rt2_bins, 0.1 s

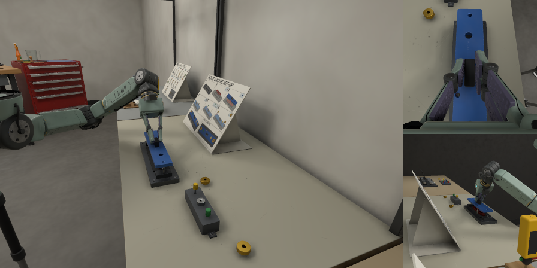R 652 -114 898, -11 -66 -75, -99 17 0, 16. Camera 425 -815 1206, 47 80 -37, 86 -50 2

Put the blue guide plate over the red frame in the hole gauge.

0 128 129 126 127 128 128 254
